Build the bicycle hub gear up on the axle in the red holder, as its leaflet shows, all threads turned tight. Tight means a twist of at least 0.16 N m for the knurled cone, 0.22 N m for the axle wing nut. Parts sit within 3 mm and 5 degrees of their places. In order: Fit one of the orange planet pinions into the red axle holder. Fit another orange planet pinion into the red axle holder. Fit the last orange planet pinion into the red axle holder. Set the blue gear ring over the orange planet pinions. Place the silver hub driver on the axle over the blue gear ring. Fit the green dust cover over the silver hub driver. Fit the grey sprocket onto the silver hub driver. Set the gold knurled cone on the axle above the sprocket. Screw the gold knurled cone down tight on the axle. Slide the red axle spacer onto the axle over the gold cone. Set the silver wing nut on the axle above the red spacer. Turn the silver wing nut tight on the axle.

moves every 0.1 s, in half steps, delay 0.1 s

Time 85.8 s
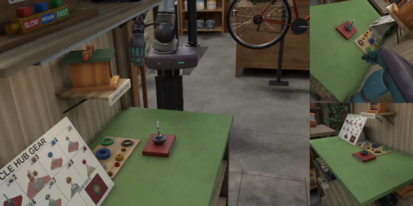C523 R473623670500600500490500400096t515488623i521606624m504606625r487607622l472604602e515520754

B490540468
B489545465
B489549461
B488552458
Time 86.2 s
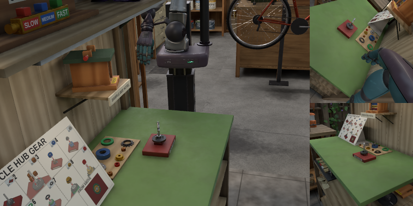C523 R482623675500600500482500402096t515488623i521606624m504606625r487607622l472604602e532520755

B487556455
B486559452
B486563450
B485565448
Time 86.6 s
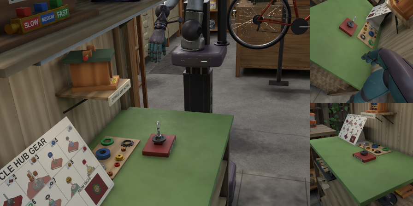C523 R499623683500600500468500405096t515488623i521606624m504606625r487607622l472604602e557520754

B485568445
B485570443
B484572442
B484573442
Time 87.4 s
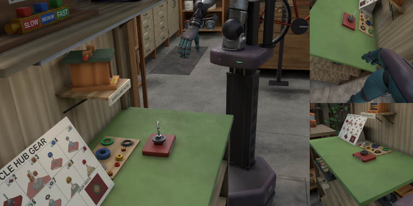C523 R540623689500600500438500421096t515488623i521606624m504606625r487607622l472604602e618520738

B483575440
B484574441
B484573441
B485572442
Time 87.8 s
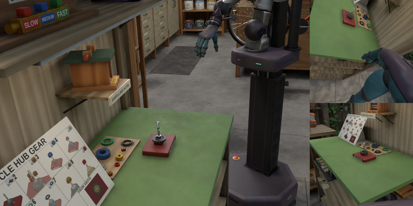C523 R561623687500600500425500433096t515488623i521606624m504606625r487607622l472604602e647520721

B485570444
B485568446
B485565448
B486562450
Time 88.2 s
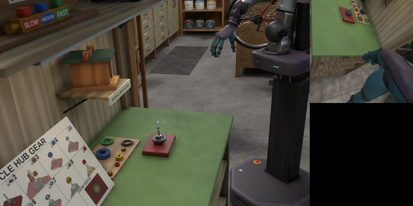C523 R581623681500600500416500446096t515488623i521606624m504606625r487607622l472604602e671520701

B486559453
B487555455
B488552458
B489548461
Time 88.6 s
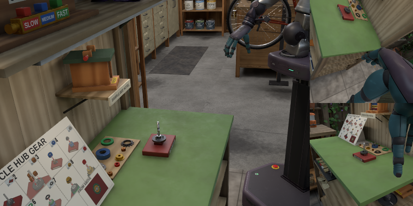C523 R595623675500600500410500457096t515488623i521606624m504606625r487607622l472604602e689520681

B489544465
B490539469
R499500504 B491534472
B493529476
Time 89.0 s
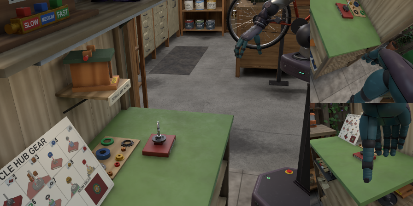C523 R607623668500600500405500468096t515488623i521606624m504606625r487607622l472604602e700520664

B494525480
B495520484
B496515488
B497510492
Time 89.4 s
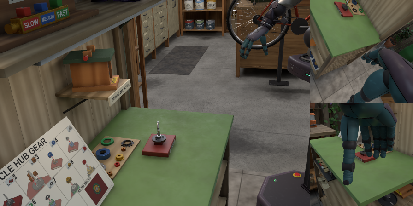C523 R612623664500600500404500473096t515488623i521606624m504606625r487607622l472604602e705520654

hold
B501503497
B505508495
B509515490
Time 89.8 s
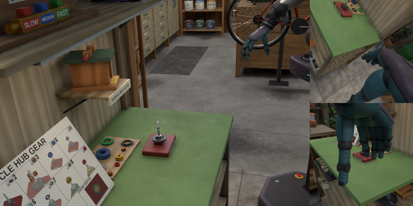C523 R613623663500600500403500475096t515488623i521606624m504606625r487607622l472604602e707520651

B513523485
B517530480
B521536476
B524541472
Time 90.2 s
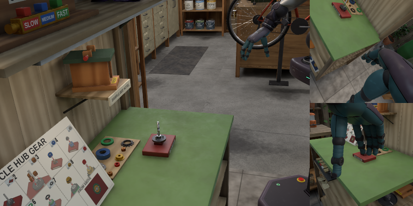C523 R610623656500600500402500479096t515488623i521606624m504606625r487607622l472604602e704520641

B528546469
B531551466
B533555463
B535558460
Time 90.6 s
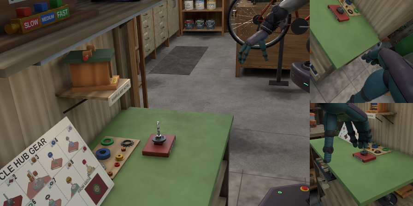C523 R603623642500600500401500488096t515488623i521606624m504606625r487607622l472604602e696520619

B537560459
B538561458
B538562457
B538563456
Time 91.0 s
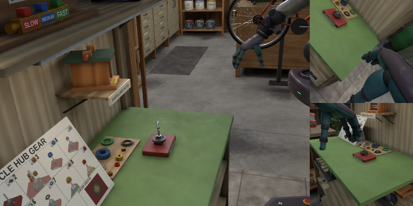C523 R593623624500600500400500501096t515488623i521606624m504606625r487607622l472604602e682520592

B538563457
B537561459
B536558460
B534555462
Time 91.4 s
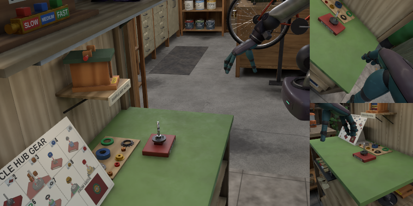C523 R580623608500600500401500513096t515488623i521606624m504606625r487607622l472604602e665520565

B532552465
B528547468
B525542471
B522537475
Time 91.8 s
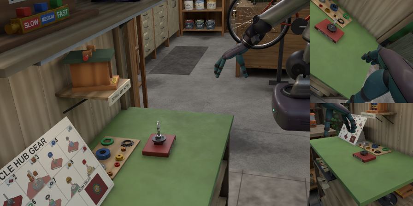C523 R568623596500600500403500523096t515488623i521606624m504606625r487607622l472604602e647520544

B518531479
B514524483
B510517488
B506511493
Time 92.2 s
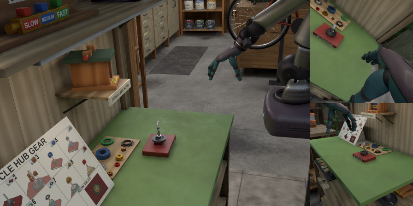C523 R561623590500600500404500529096t515488623i521606624m504606625r487607622l472604602e635520532

hold
hold
hold
hold
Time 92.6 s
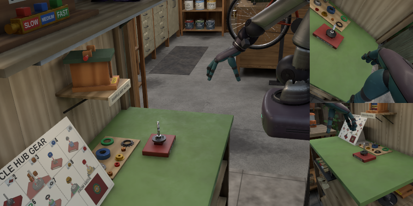C523 R560623590500600500404500529096t515488623i521606624m504606625r487607622l472604602e633520530

hold
R500502500
R500510500e500510500
R502524501e500526500
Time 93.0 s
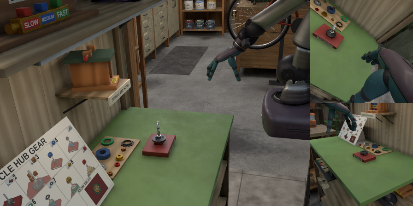C523 R560623590500600500404500529096t515488623i521606624m504606625r487607622l472604602e633520530

R502542501e499540502
R499558502e494546509
R499562502e494550509
R499562502e495552507
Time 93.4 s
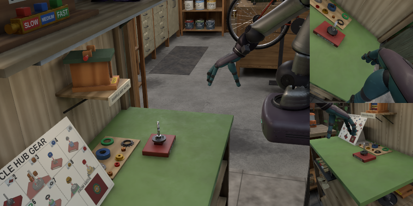C523 R560630590500600500404500529096t515488623i521606624m504606625r487607622l472604602e633525530

R502556501e500554500
R502552501e501554498
R502552501e500554500
R499552502e500552500
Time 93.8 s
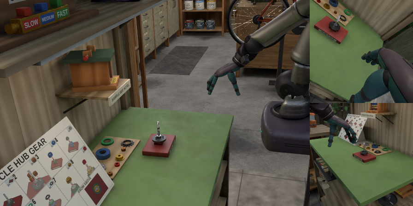C523 R560639590500600500404500529096t515488623i521606624m504606625r487607622l472604602e632534531

R499552502e500554500
R499552502e501554498
R502546501e505558493
R502532501e508550490
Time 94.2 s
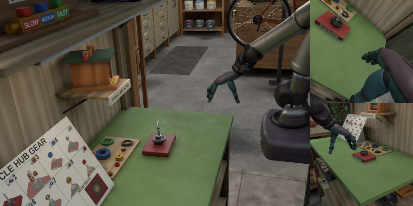C523 R560648590500600500404500529096t515488623i521606624m504606625r487607622l472604602e632543531

hold
hold
hold
hold
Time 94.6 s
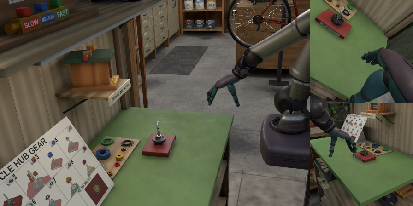C523 R560651590500600500404500529096t515488623i521606624m504606625r487607622l472604602e633549530

R500502500m500499500
Ri498500500m500488501r500494501l500499500
Ri496500500m500457488r500467498l502482507
Ri495500500m502442464r502439474l505451500
Rm502457455r502446453l507438474
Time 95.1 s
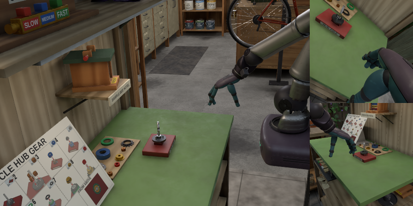C523 R560651590500600500404500529087t515488623i518605624m504575620r487583622l473593607e633549530

Ri498500500m502481466r504471452l505457454
Rr502493474l503486462
Rm500498493r500499492l501500481
Rm500500496r500500495l501501493
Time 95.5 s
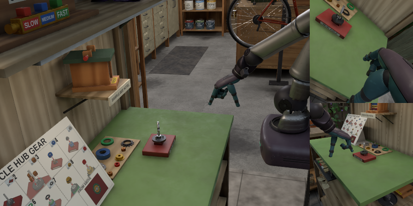C523 R560651590500600500404500529072t515488623i515605624m506543578r490540571l478539564e633549530

R493502497t500510501i500490501m500500497
R476504486500502500500t500512501i500489501
R453506472t500514501i500487501
R432510460501504503500t500512500i500487500r500500499
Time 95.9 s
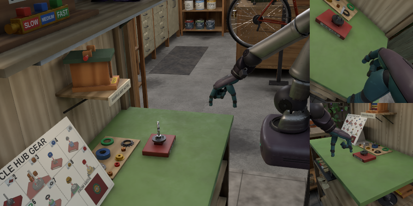C523 R558652588500600500405500530056t515498624i515595625m506543575r490540567l479539560e633549530

R413512448503506508500t500513500i500487500
R398514437505508515500t500513500i500488500
R398514437506506517500t500511500i500495500
R418510447504506517500t500503500i500495500
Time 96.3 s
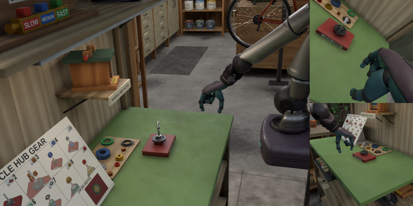C523 R543654580496600502406495533033t515513624i515579625m506543574r490540566l479539560e629547535

R438508460503504514500t500502500i500496500
R453504468504504512500t500502500
R456504469504502512500t500508499i500492499m500500499r500500499l500500499e474496537
R450504469506504513500t500501500i500499500m500501500l500499500
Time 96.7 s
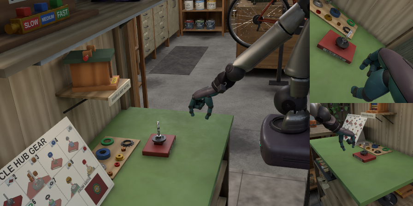C523 R533656574489599504407488535028t515517624i516575625m506543574r490540566l479539560e623546541

R428508454506504517500t501511498i501488498m500500498r500501498l500500499
R404512440509506521500t500498500i500503500m500500501r500501500l500500501
R387516428509506521500m500500501r500500501
R382516424506508517500i499507501
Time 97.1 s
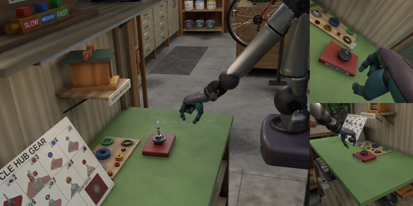C523 R519657566479597509410477537019t515523624i516570625m506543574r490541565l479539559e613545546

R380516424504508512500
R379516425500508506500
R379518425499508497500
R378518427495508491500
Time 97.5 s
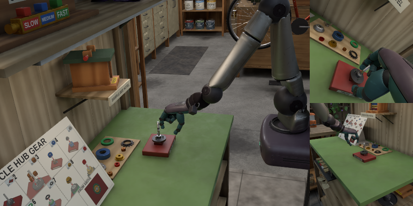C523 R501660555474596512413471540025t515519624i515575625m506544574r490540566l479539560e592547545

R378516429491508484500
R375514430489508480500
R376514428487508478500
R376516428486506477500
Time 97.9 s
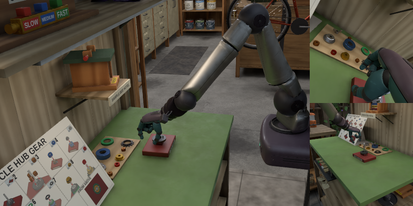C523 R477663541484598509413481546025t515519624i515575625m506544574r490540566l479539560e575554540

R378516429486506477500
R379518432487506480500
R388518435489506485500
R399522440493506491500
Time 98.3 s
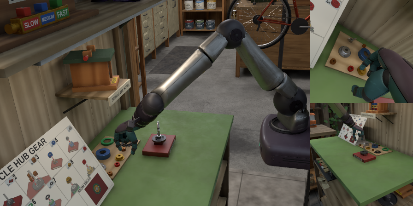C523 R459666531496600503413495550025t515519624i515575625m506544574r490540566l479539560e556566542

R420526453497506497500
R441528463e450566469
R467520480499502502500
R486508492
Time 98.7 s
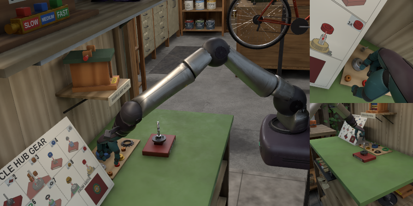C523 R443671521501600500415500553025t515519624i515575625m506544574r490540566l479539560e544580539

hold
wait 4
R504496501
hold
hold
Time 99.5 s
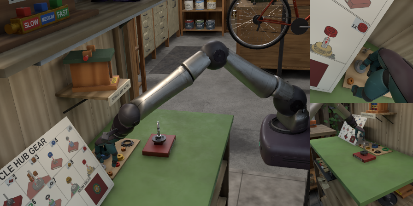C523 R442672521500600500415500553025t515519624i515575625m506544574r490540566l479539560e542582538

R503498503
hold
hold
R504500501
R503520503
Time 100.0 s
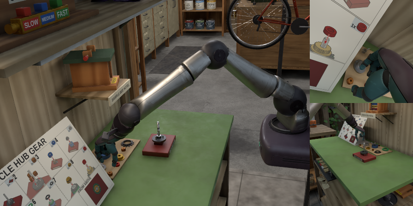C523 R442672521500600500415500553025t515519624i515575625m506544574r490540566l479539560e542582538

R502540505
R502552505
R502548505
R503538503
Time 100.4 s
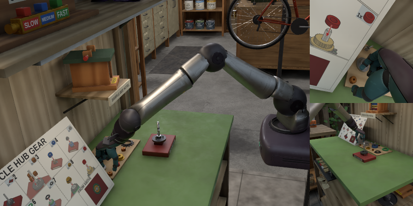C523 R442678521500600500415500553025t515519624i515575625m506544574r490540566l479539560e541584538

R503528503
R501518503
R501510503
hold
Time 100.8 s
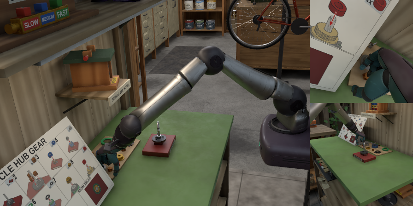C523 R442683522500600500415500553025t515519624i515575625m506544574r490540566l479539560e539586537

hold
hold
R504478501500502500500
R506456502498504499500
R507426503497510501500e522468500
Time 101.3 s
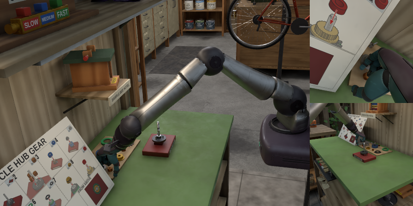C523 R442683522500600500415500553025t515519624i515575625m506544574r490540566l479539560e539587537

R509408504494518504500
R512402503493530506500
R513412505493538508500
R510446508492544510500
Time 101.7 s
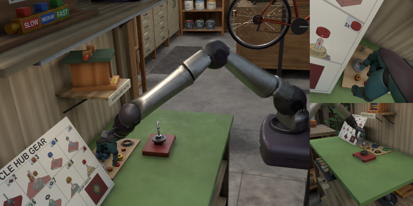C523 R443670522498600498420500561025t515519624i515575625m506544574r490540566l479539560e543581537

R506484513489546511500
R502510516489546511500
R501520520491546511500
R499516523493546512500
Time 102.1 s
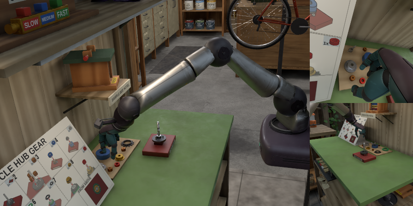C523 R444664523491599493439500579025t515519624i515575625m506544574r490540566l479539560e545579535

R497510523493546512500
R497506523495544513500
R498510521496540511500e489524478
R500520517496532509500
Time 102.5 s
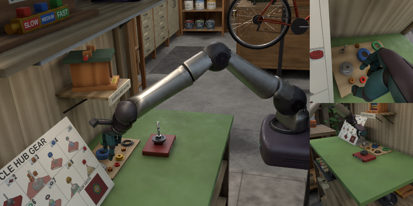C523 R443666526483598492459500591025t515519624i515575625m506544574r490540566l479539560e543582533

R499528513497524507500
R501524507
R502514505499508502500
hold
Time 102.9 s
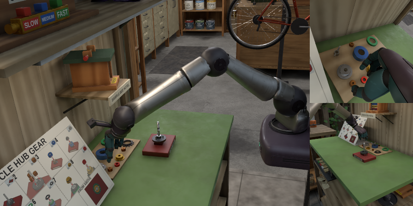C523 R442671529477597494477500597025t515519624i515575625m506544574r490540566l479539560e541586530

hold
hold
R502522501
R504544501
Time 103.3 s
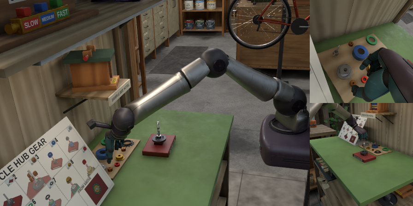C523 R442671529477597494478500598025t515519624i515575625m506544574r490540566l479539560e541586530

R504556501
R504552501
R504540501
R504530501
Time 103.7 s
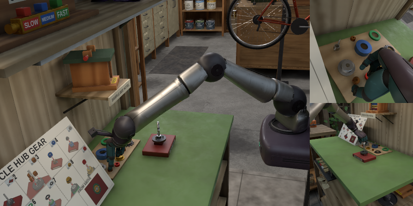C523 R442679529477597494478500598025t515519624i515575625m506544574r490540566l479539560e539590529

R502518501
R504510501
hold
hold
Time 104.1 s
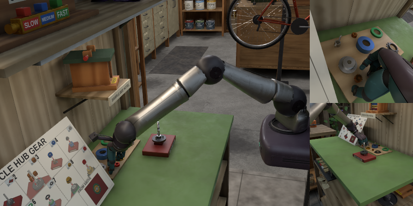C523 R442683529477597494478500598025t515519624i515575625m506544574r490540566l479539560e538592529

Rt500505500i500495500
R502500501
hold
Rt500504500i500495500
Ri500495500
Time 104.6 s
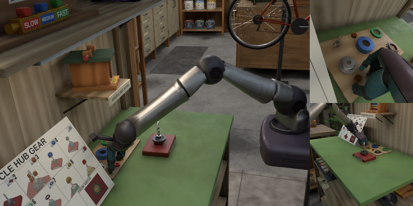C523 R442683529477597495478500598020t515523624i515573626m506544574r490540566l479539560e538592529

Rt500503501i500494500
Rt500503500i500493499
Rt500504500i500492499
Rt500505500i500493500
